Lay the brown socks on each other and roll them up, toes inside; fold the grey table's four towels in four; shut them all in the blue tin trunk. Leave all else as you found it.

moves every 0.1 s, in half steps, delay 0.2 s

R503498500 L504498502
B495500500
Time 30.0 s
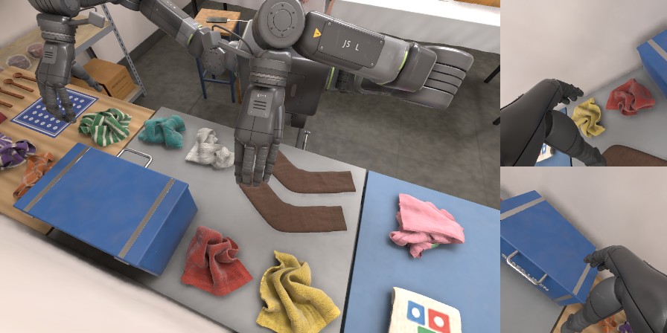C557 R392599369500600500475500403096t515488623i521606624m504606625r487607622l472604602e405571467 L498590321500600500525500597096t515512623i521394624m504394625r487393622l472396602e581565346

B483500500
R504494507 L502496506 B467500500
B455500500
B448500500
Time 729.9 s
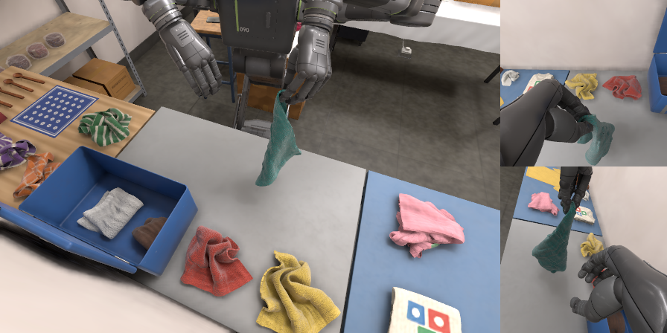C557 R472587374514599509561499421033t515523624i521571625m504571625r487571622l473573610e404559448 L518583357466594499483495598000t514461625i520449626m505448626r487452621l473451609e599561415

R494520508507528478500e473508521 L504488502502496493500
R495520510507528478500 L503490500500496494500
R496518511507528478500 L503490500502496493500
R496518511507528478500 L501490502502496493500
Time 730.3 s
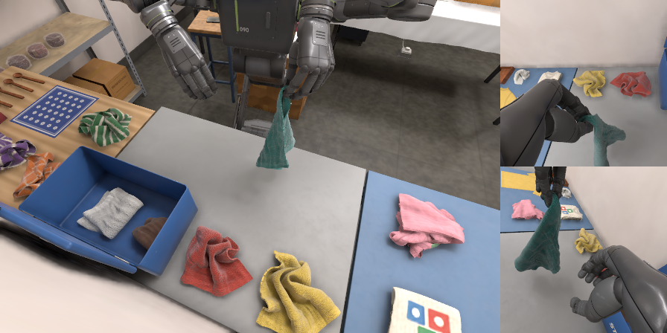C557 R471591375532594510541496409033t515523624i521571625m504571625r487571622l473573610e397561453 L519581357473596499478495597000t514461625i520449626m505448626r487452621l473451609e595558414

R495520510507528478500 L503490503502496493500
R495520510507528478500 L503490503500496494500
R498522510507528478500 L503490503500496494500e490484503
R498522510505528478500 L503492500500498494500
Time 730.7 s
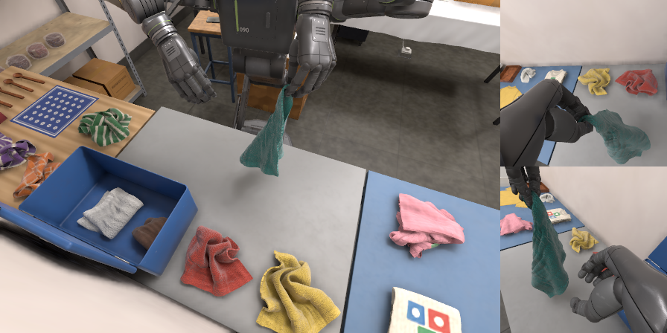C557 R471595376546588508524496403033t515523624i521571625m504571625r487571622l473573610e393563457 L520579357477597500476494597000t514461625i520449626m505448626r487452621l473451609e593556414

R501526510503528476500 L503492500500498494500
R507530508500526476500
R514534507498526476500e492498512 L500496503500498497500
R517538507496526474500e498494507
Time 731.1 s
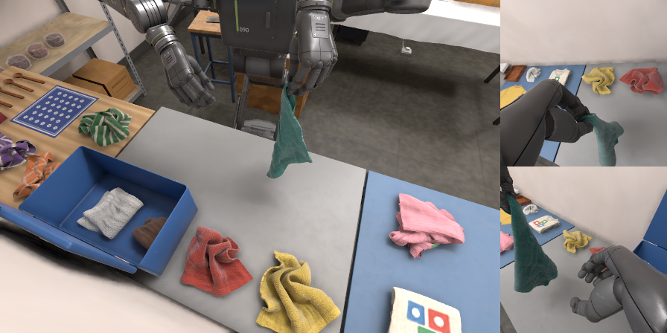C557 R471599378561579501504498400033t515523624i521571625m504571625r487571622l473573610e389565461 L520578357481598500474495596000t514461625i520449626m505448626r487452621l473451609e591554414

R521540509496524474500e493516501
R522542510496524474500e489552491
R522542507493524474500e483588486 L501498502e500506497
R521540506493526474500e485606486 Le500498500
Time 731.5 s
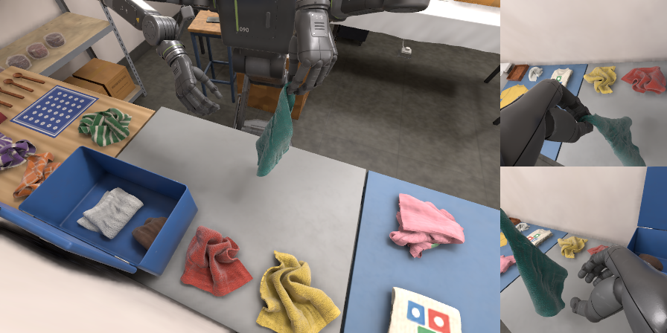C557 R476608379574566486484497401033t515523624i521571625m504571625r487571622l473573610e386569462 L520578357482598500473495596000t514461625i520449626m505448626r487452621l473451609e590553414

R521536506492526472500e495610485
R519540507493526474500
R518534506493522477500
R514524504496516483500
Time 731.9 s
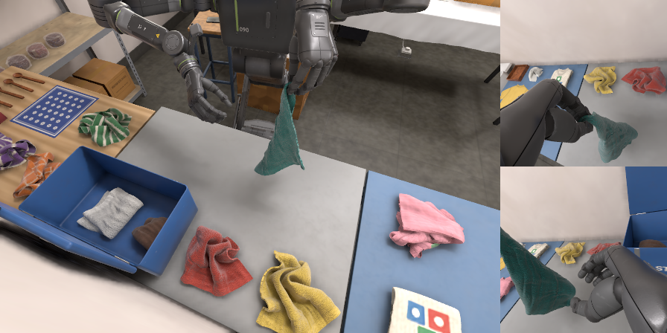C557 R480615379580553472469498405033t515523624i521571625m504571625r487571622l473573610e384585460 L520578356482598500473495596000t514461625i520449626m505448626r487452621l473451609e590553414

R510516502497512487500
hold
R503502503
hold
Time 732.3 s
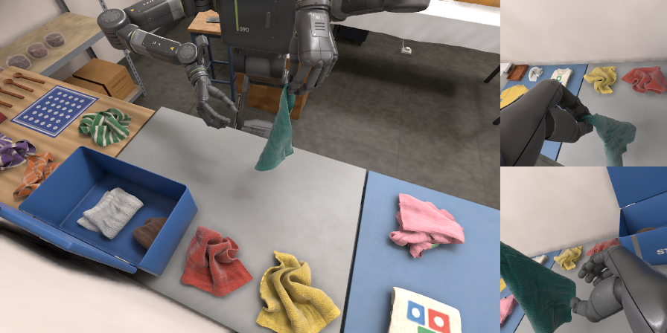C557 R482621379582541461457500410033t515523624i521571625m504571625r487571622l473573610e386600459 L520578356482598500473495596000t514461625i520449626m505448626r487452621l473451609e590553414

hold
hold
hold
hold
